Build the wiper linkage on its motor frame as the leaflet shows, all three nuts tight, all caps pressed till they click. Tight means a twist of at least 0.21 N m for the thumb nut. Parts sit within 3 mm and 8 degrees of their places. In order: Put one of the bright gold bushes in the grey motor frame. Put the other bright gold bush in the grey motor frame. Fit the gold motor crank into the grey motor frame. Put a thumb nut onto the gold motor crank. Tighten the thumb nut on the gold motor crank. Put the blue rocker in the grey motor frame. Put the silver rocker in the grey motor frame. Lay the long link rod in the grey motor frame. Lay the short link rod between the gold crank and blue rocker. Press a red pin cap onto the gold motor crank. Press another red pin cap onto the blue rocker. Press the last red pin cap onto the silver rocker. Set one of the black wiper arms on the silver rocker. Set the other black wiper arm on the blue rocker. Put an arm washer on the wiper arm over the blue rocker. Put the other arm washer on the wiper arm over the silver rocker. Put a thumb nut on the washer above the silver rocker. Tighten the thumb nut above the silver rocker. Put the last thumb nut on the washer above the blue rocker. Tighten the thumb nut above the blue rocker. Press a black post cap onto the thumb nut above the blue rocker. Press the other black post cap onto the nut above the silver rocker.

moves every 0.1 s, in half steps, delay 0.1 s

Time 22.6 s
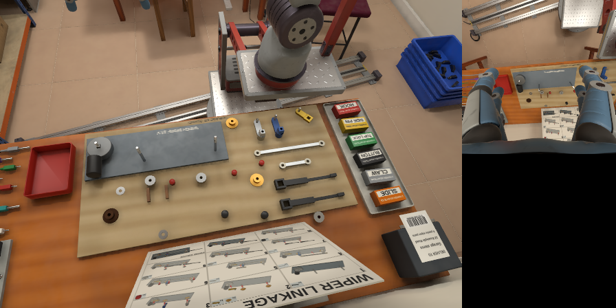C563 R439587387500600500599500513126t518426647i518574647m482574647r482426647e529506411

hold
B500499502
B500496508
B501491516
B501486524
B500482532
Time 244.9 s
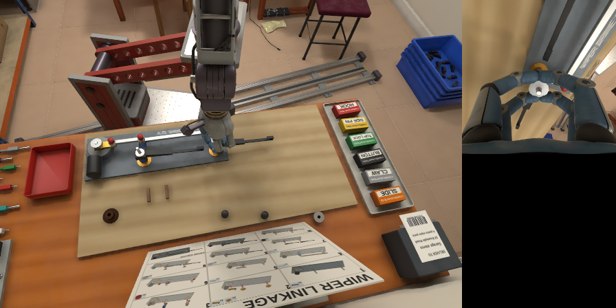C563 R497658342500600500454500589000t519492629i518506630m482506630r482494630e495521400

R503502500501532502500
hold
hold
Rt500503499i500494497m500492496r500507496
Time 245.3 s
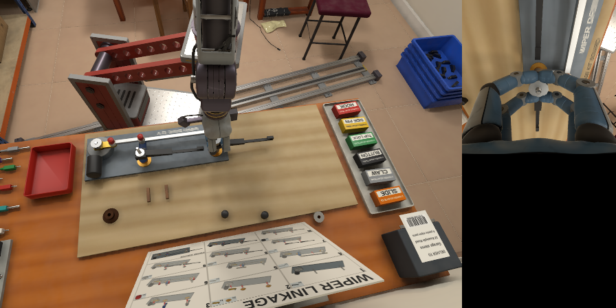C563 R497658342500600501476499597000t519492629i518506630m482506630r482494630e495521400

Rt500501500i500498499m500497499r500503499
Rt500499500i500501500m500500501r500500501
Rm500501500r500499500
Rt500499500
Rt500499500i500501500m500501500r500499500
Rt500496500i500503500m500503500r500497500
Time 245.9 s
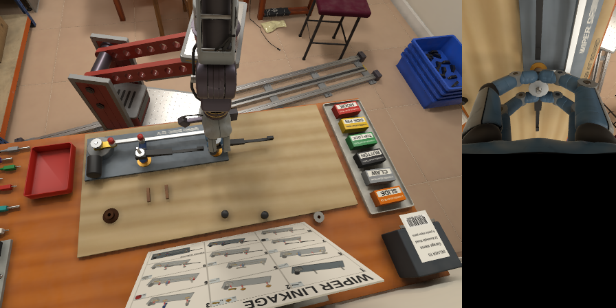C563 R497658342500600501476499597000t519491629i518507630m482507630r482493630e495521400

Rt500491501i500509500m500509500r500491500
Rt500488502i500513500m500513500r500487500
Rt499492501i500513501r500487500
Rt499498500i500509500m500505500r500495500
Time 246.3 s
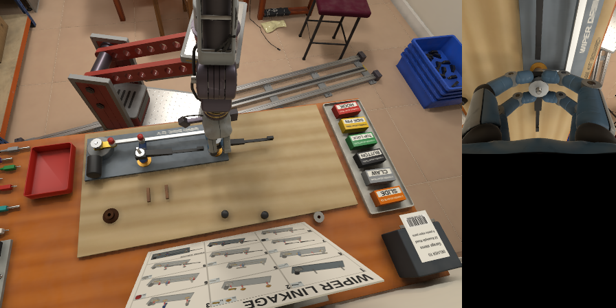C563 R497658342500600501476499597015t519483630i518514630m482514630r482486630e495521400

Rt500502499i500501500m500500501
R500500500500492500500i500497500r500502500
R500498500500454500500m500499500
R497494500499412498500
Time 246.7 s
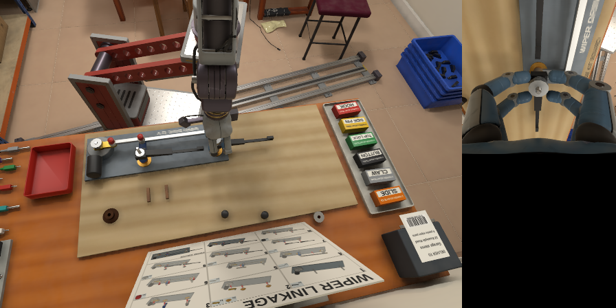C563 R497658342500600501474499597023t519481630i518520630m482519631r482481630e495521400

R499494498499388498500
R500498500500384500500
R500500500500382500500
R500500500500382500500
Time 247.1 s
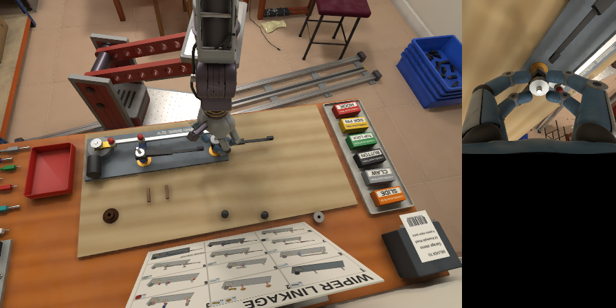C563 R497658342500600500417500556021t519482630i518518630m482518630r482481630e495521401

R500500500500384500500
R500500500500384500500
R498500501500382500500
R500500500502382499500
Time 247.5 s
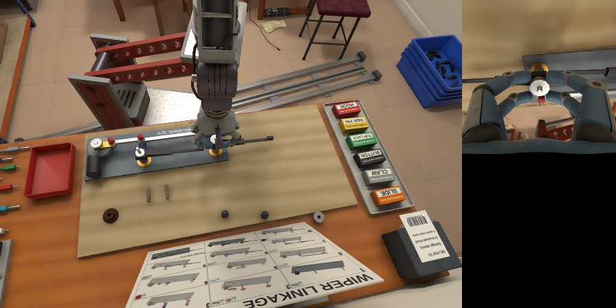C563 R497658342500600500403500476021t519482630i518518630m482518630r482481630e495520401

R500500500502384499500
R500500500500384500500
R500500500499384498500
R500500500500382500500
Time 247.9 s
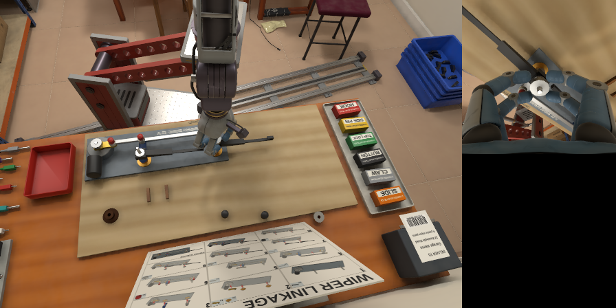C563 R497658342500600500453500412021t519482630i518518630m482518630r482481630e495520401

R500500500500382500500
R500500500502384499500
R500500500502384499500
R500502500500384500500
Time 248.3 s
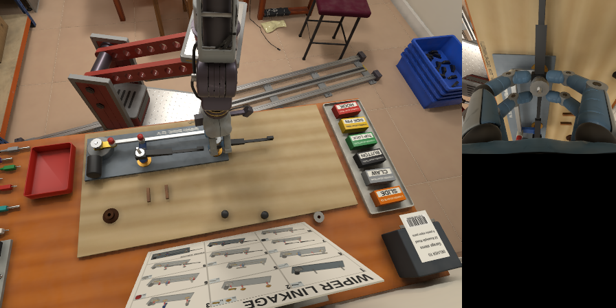C563 R497658342500600500534500406021t519482630i518518630m482518630r482481630e495520401

R500500500500382500500
R500500500500382500500
R500500500500384500500
R500500500500384500500
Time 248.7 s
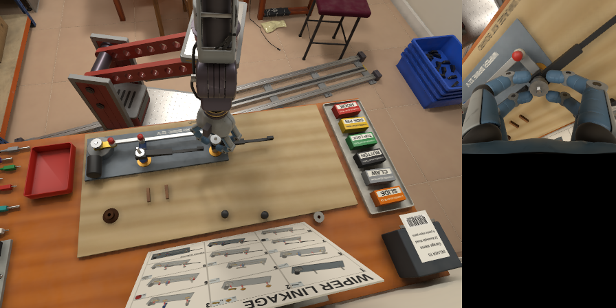C563 R497658342500600500593500463021t519482630i518518630m482518630r482481630e495521401

R500500500500384500500
R500500500500382500500
R500500500500382500500
R500500500500384500500
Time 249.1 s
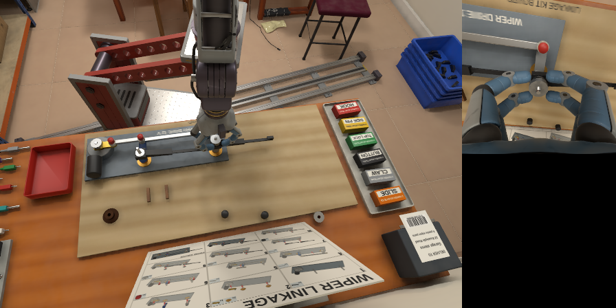C563 R497658342500600500590500544021t519482630i518518630m482518630r482481630e495520401

R500500500500384500500
R500500500500390500500
R500500500500430500500
R500500500500472500500
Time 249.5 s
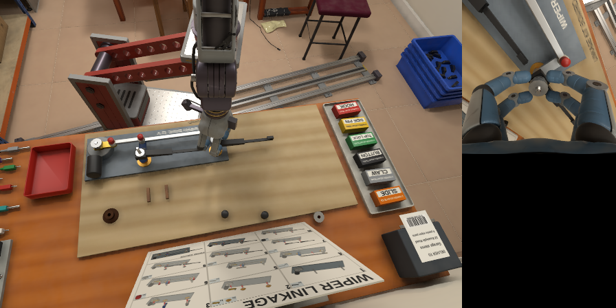C563 R497658342500600500529500596021t519482630i518518630m482518630r482481630e495520401

hold
hold
Ri500499500m500499500r500501500
Rt500504500i500495500m500495500r500505500
hold
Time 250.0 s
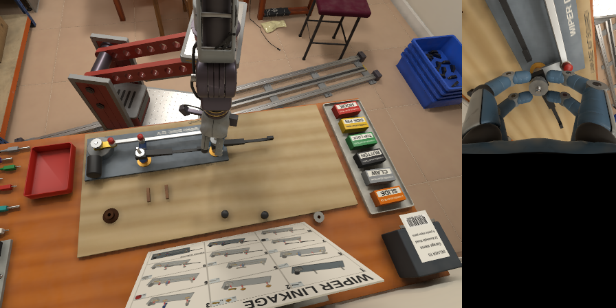C563 R497658342500600500517500599020t519482630i518518630m482518630r482482630e495520401

Ri500495500m500495500r500505500
Rt500503500i500495500m500495500r500505500
Ri500495500m500495500r500505500
Rt500503500i500495500m500495500r500505500
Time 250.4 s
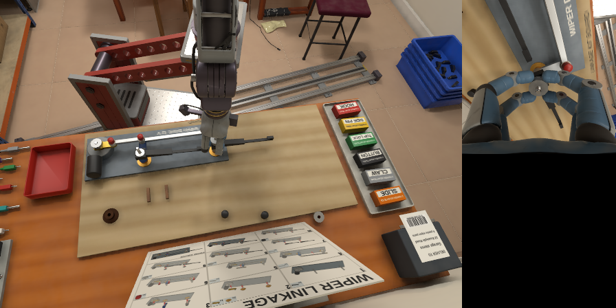C563 R497658342500600500517500598010t519486630i518512630m482512630r482488630e495520401

Rt500504500i500495500m500495500r500500501
Rt500499500i500499500m500499500r500501500
Rt500501499i500497498m500497498r500504498
Rt500503497i500494495m500494495r500508495
Ri500494496m500494496
R500500500500508500500
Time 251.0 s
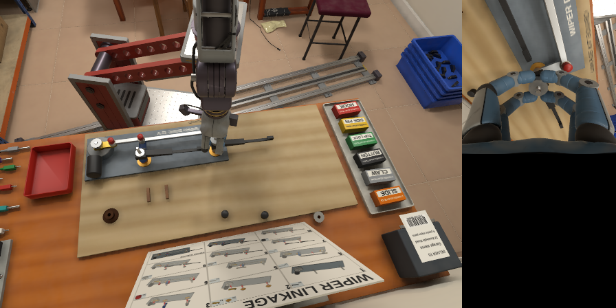C563 R497658342500600500517500598005t519488630i518509630m482509630r482490630e495520401

R500498500500546500500r500506497
R500498500500588500500
R500498500500612500500i500495497m500495497
R500498500500616500500t500504499i500493497m500493497r500507497
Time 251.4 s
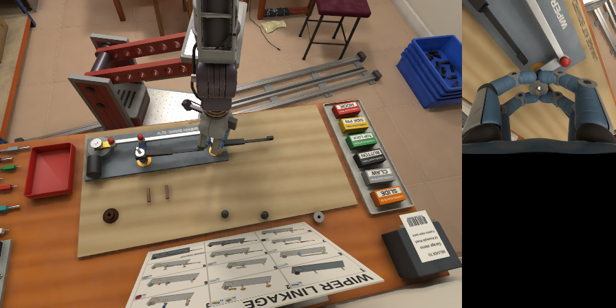C563 R497658342500600500547500588001t519490629i518507629m482507629r482493629e495521401

R500498500500618500500i500493496m500492497r500508496
R500498500500618500500t500504499i500493496
R498500501500618500500t499504499i500493496m500492496r500509496
R498500501500616500500i500492496
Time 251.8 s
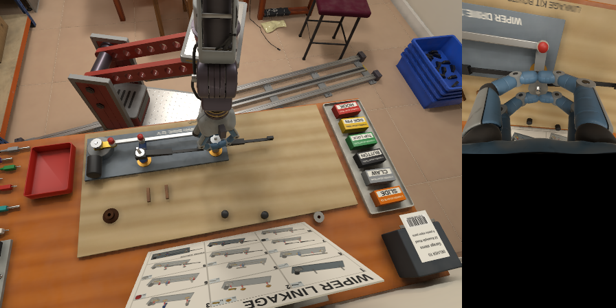C563 R497658342500600500597500524000t519491629i518505629m482506629r482493630e495521401

R498498501500616500500t500504498m500492496
R500500503500618500500m500491496r500509495
R500500503500618500500t500505498
R500500503500616500500i500492495
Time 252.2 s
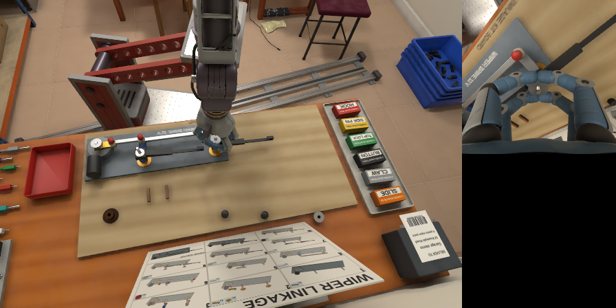C563 R497658342500600500583500444000t519492629i518505630m482505629r482495630e495521400

R500500503500616500500
R500500503500618500500
R501500502500618500500
R501500502500618500500
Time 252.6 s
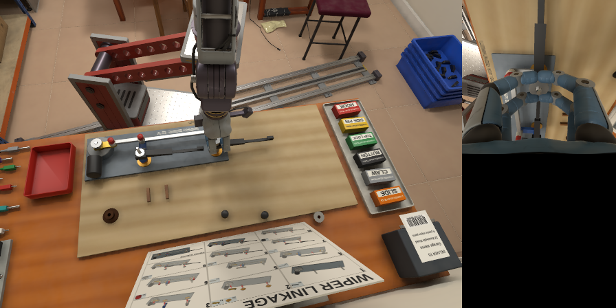C563 R497658342500600500514500401000t518492629i518505630m482505630r482495630e495521400

R501500502500618500500
R501500502500616500500
R501500502500616500500
R501500502498618501500
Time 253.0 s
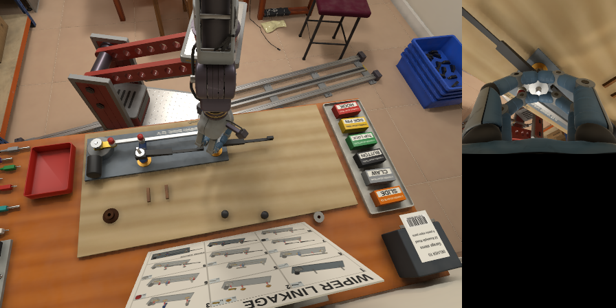C563 R497658342500600501436501423000t518492629i518505630m482505630r482495630e495521400

R501500502498618501500
R501500502500618500500
R503500500500618500500
R503500500501616502500
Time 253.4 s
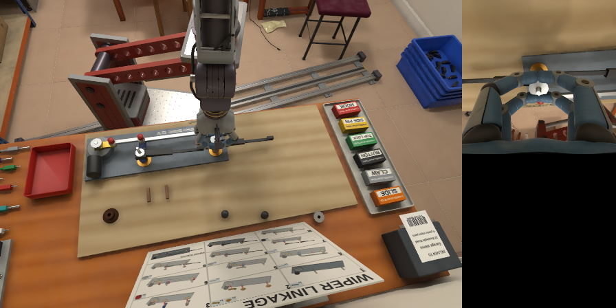C563 R497658342500600500400500497000t518493629i518505630m482505630r482495630e495521400

R503500500501616502500
R503500500500618500500
R501500502498618501500
R501500502498610501500
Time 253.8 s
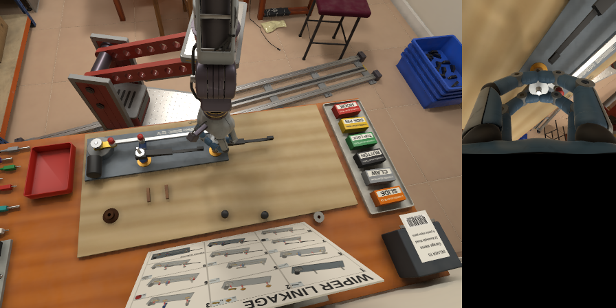C563 R497658342500600500431500572000t518493629i518505630m482505630r482495630e495521400

R502500499500570500500
R502500499500528500500
hold
hold
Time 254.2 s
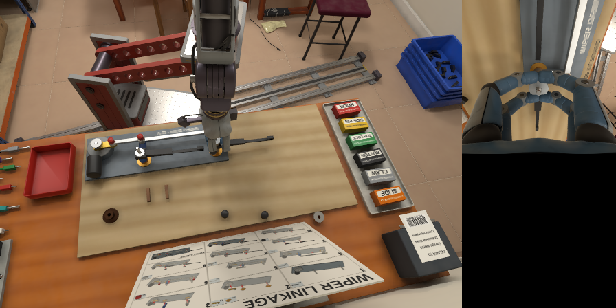C563 R497658342500600500476500597000t518493629i518505630m482505630r482495630e495521400

Ri500491495r500509495
Rt500501499i500496497m500496497r500504497
Rt500494501i500506500m500506500r500495500
Rt500490502i500512501m500512501r500488501
Rt500490501i500513501m500513501r500487501
Rt500491501i500512501m500512501r500488501
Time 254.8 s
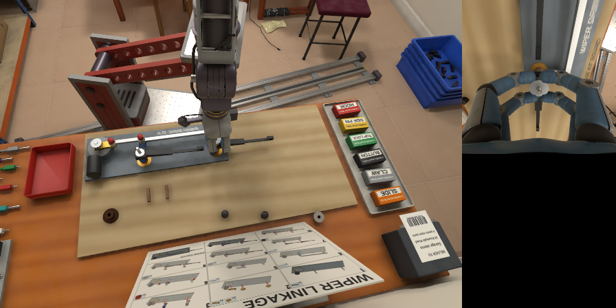C563 R497658342500600500476500597010t518486631i518512630m482512630r482488630e495521401

Rt500497500i500506500m500505500r500495500
Ri500501500m500501500r500499500
R500500500500492500500t500501500
R500500500500454500500t500501500
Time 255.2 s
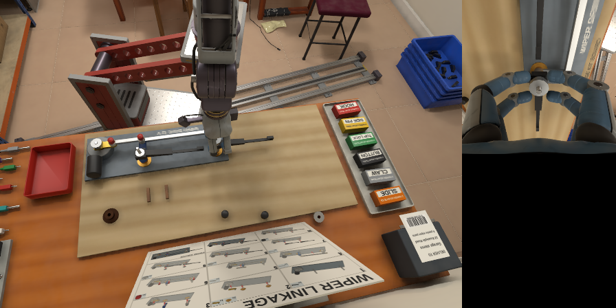C563 R497658342500600500476500597023t518481631i518519630m482519630r482481631e495521401

R498500501500412500500r500501500
R498500501500390500500
R500500500500384500500
R500500500500384500500
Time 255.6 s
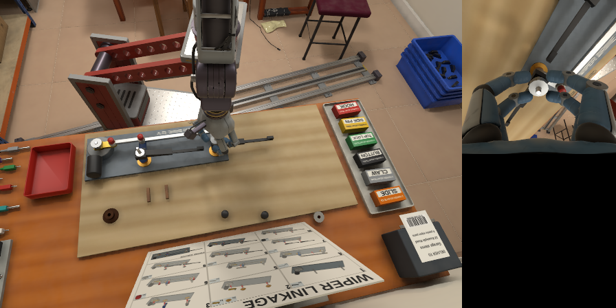C563 R497658342500600500424500565021t518482631i518518631m482518630r482482631e495521401

R500500500502384499500
R500500500502384499500
R500500500500384500500
R500500500500384500500
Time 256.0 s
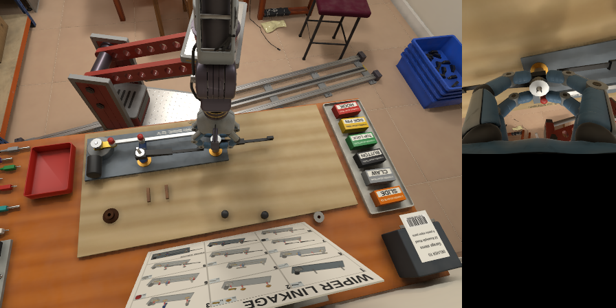C563 R497658342500600501401500487021t518482631i518518631m482518630r482482631e495521400

R500500500500384500500
R500500500500384500500
R500500500499384498500
R500500500500384500500
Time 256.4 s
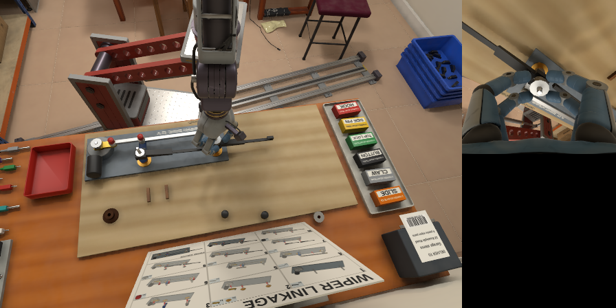C563 R497658342500600500443500418021t518482631i518518631m482518630r482482631e495521400

R500500500500384500500
R500500500502384499500
R500500500502386499500
R500500500500386500500
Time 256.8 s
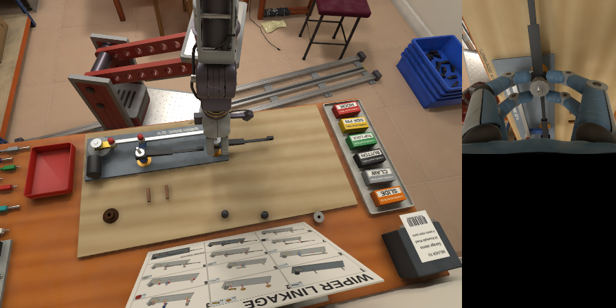C563 R497658342500600500522500402021t518482631i518518631m482518630r482482631e495521400

R500500500500384500500
R500500500500384500500
R500500500500384500500
R500500500500384500500
